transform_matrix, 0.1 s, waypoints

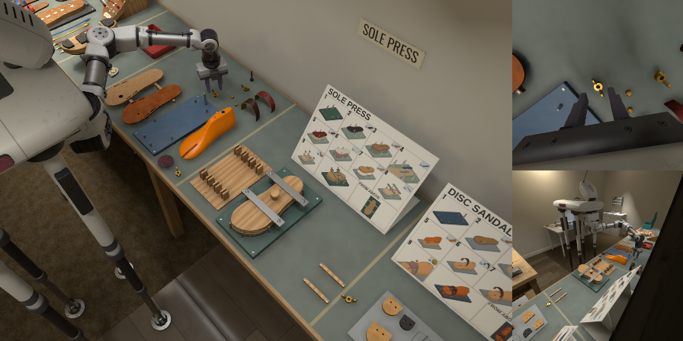R 777 123 890, 0 1 -100, 93 -37 0, 36. Base. Camera 72 -943 2043, 39 45 -80, 75 -66 -1
matrix: 0.366 0.931 0.001 0.777 0.931 -0.366 0.008 0.123 0.008 -0.002 -1.000 0.890; gripper: 0.036
base: 0.000 0.000 0.000

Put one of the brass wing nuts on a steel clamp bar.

matrix: 0.321 0.947 0.002 0.779 0.947 -0.321 0.008 0.123 0.008 0.000 -1.000 0.854
base: -0.001 0.000 0.000
